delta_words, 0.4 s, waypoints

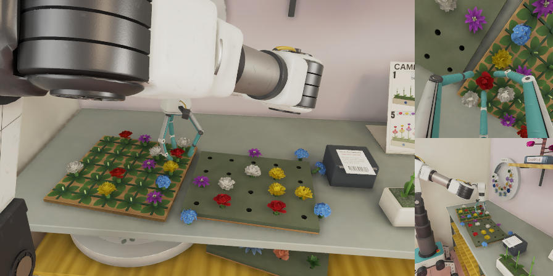R -84 554 827, 0 100 0, -99 0 12, 56, tips 0 -34 199, 29 17 200, -30 17 199. Base. Camera 604, 0 52 86, 100 -1 0

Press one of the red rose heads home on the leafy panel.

R up 3 tipaway 0 open 1t500500500i500500500m500500500 B500500500
